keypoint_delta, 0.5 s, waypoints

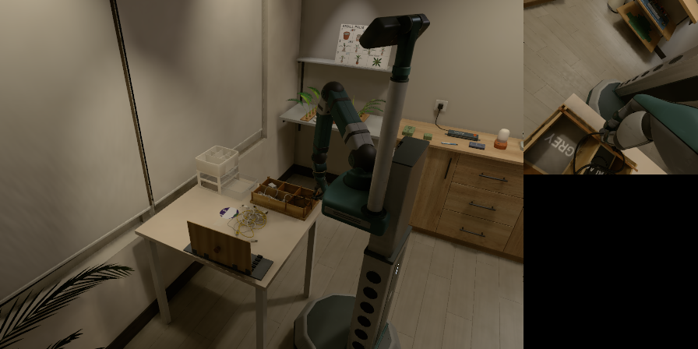R 279 1062 1574, -46 87 18, 71 48 -52, 0, tips 16 44 124, 23 50 125, 7 47 124. Base. Camera 1151, 0 51 86, 100 0 0

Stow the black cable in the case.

R500488500t501519492i497490496m499493497 B500500500
